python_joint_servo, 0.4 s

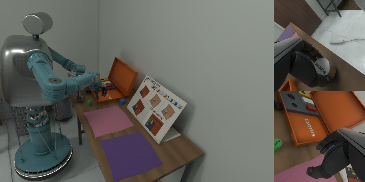R joints 52 87 -52 129 77 -47 8, 419 -307 117, 0 0 -100, 82 58 0, 50, tips 15 14 124, 21 80 125, 4 79 125. L joints 58 3 -75 102 61 -73 -17, 305 -139 41, 0 1 -100, 25 97 1, 46, tips 15 -15 125, 22 -75 125, 4 -76 125. Torso joints 265. Base. Camera 68 -1273 730, 50 73 -47, 85 -51 12
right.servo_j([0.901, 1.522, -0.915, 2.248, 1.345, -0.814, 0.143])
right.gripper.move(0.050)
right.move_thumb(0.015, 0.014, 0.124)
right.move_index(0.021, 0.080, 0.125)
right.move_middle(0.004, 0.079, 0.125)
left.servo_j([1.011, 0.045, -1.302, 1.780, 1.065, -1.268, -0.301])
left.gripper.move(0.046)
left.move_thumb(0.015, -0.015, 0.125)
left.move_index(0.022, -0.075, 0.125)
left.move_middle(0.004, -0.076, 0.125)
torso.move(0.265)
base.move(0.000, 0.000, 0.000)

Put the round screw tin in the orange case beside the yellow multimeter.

right.servo_j([0.901, 1.521, -0.915, 2.249, 1.344, -0.816, 0.144])
left.servo_j([1.100, 0.128, -1.181, 1.871, 1.207, -1.371, -0.305])
left.gripper.move(0.031)
left.move_thumb(0.018, -0.049, 0.116)
left.move_index(0.021, -0.054, 0.120)
left.move_middle(0.004, -0.064, 0.122)
